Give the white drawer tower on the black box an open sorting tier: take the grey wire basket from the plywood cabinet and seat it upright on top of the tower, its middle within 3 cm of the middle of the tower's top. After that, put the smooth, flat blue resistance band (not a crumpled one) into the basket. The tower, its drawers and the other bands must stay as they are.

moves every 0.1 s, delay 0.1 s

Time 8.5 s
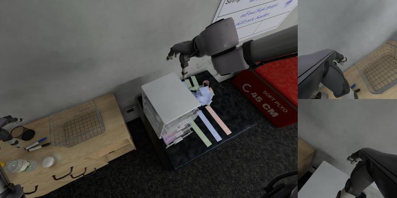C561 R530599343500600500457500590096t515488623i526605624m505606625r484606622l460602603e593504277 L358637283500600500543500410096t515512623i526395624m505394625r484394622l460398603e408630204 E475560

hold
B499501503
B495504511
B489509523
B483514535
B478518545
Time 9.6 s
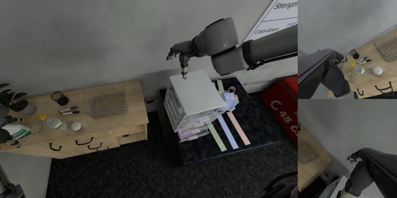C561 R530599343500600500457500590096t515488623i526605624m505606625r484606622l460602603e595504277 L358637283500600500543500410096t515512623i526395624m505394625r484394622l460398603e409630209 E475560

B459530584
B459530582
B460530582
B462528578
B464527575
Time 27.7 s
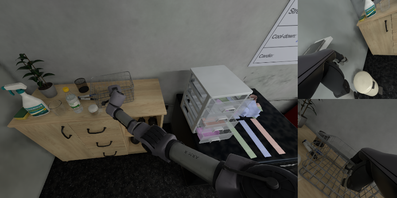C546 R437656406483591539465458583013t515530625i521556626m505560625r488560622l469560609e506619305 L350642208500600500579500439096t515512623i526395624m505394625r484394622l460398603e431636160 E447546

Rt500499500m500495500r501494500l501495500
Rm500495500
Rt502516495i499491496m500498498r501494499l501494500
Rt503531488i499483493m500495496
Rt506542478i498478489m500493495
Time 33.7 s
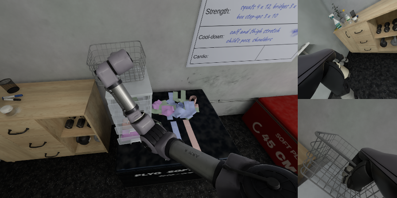C546 R459591390487591541473457586000t515534624i520548625m505548622r489547621l471549608e508617307 L350642208500600500579500439096t515512623i526395624m505394625r484394622l460398603e432636160 E447546

B483486500
B488491500
B494495500
hold
hold
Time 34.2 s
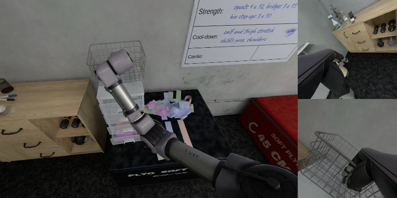C546 R459591390487591541473457586000t515534624i520548625m505548622r489547621l471550609e506617307 L350642208500600500580500439096t515512623i526395624m505394625r484394622l460398603e430636160 E447546

hold
hold
Rt506538481i499483492r500494497
hold
hold
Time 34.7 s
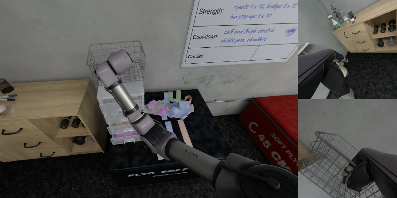C546 R459591390487591541473458586000t515534624i520548625m505548622r489547621l471550609e506617307 L350642208500600500579500439096t515512623i526395624m505394625r484394622l460398603e430636161 E447546

R498501500501501500500
R497504499500502500500
R495507498499502500500
R495509498499503500500
R495512499499503500500
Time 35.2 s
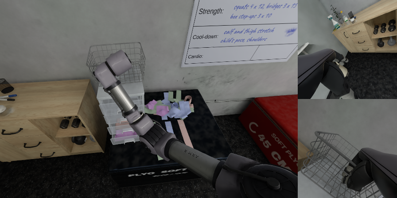C546 R458593389488591539474460588000t515534624i521548625m505548622r489547621l471550609e505617306 L350642208500600500579500439096t515512623i526395624m505394625r484394622l460398603e430636161 E447546

R496513499500502500500
R498511500
R499509500
R500505500502500500500
R500502500
